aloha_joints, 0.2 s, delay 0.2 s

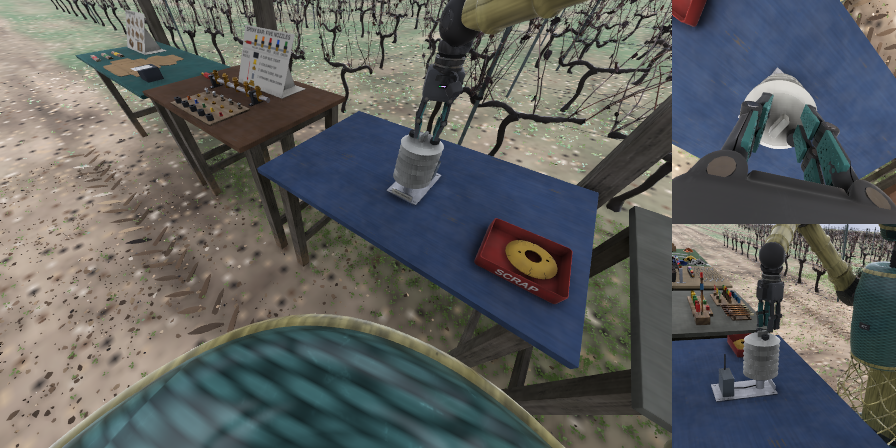R joints 138 7 41 84 -33 -68 35, 786 36 249, 0 0 -100, -14 99 0, 40. Torso joints 512. Base. Camera 121 30 557, 60 26 -76, 40 -92 0
[2.411, 0.124, 0.717, 1.470, -0.580, -1.193, 0.615, 0.35, 0.512, 0.000, 0.000, 0.000]

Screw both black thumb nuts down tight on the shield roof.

[2.352, 0.205, 0.821, 1.467, -0.706, -1.256, 0.116, 0.35, 0.512, 0.000, 0.000, 0.001]
